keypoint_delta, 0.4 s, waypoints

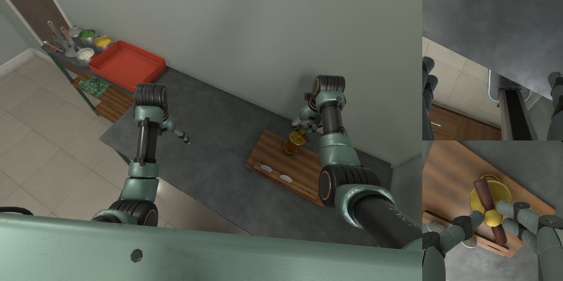R 369 682 446, 7 100 0, 99 -7 9, 18, tips 0 -19 144, 12 12 146, -12 19 146. L -159 644 373, 0 100 0, 100 0 -8, 126, tips 0 75 145, 12 -74 147, -12 -74 147. Base. Camera 862, 0 87 50, 100 0 0

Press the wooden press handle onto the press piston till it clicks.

R500446499469503498532499504t500486501i500521500m500513500 L500500500500500499500500499 B500500500
